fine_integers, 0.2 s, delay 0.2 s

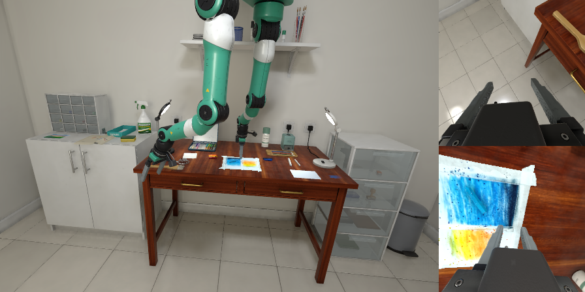R 183 -421 30, 7 -17 -98, 48 -86 18, 36. L 330 200 83, 48 0 -88, 0 -100 0, 80. Base. Camera -379 781 517, 49 -81 -31, -85 -53 4
18307,-42076,2962,28628,7493,440,3620,32952,19994,8284,-30430,-13,-7775,8000,0,0,0

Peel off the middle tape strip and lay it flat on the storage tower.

18044,-42061,3504,25269,13757,-1419,3625,32972,19964,8290,-30436,-4,-7779,8000,-6,-5,1
